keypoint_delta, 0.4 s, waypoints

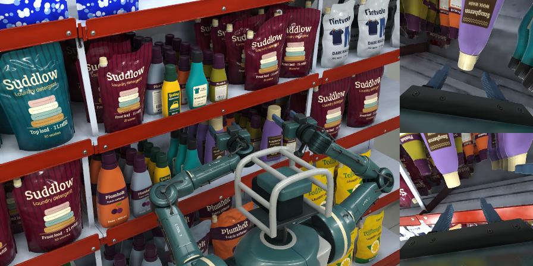R 297 831 1687, -41 -1 91, -91 -1 -41, 62. L 82 871 1677, -32 0 95, -95 0 -32, 75. Base. Camera 2121, 0 47 88, 100 0 0

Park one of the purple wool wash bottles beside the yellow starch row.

R500500500 L479498561
